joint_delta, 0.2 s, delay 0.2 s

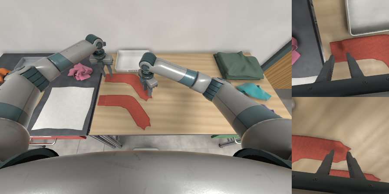R joints 52 15 -71 96 54 -100 128, 545 -9 846, 0 0 -100, -83 -56 1, 40. L joints 61 34 -70 75 66 -86 37, 689 274 845, -1 -1 -100, 1 -100 1, 39. Torso joints 802. Base. Head 0 60. Camera 124 2 1510, 50 0 -87, 0 -100 0

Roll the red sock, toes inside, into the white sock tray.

R482489486480475524492500 L486486497467487525484500 B500500500
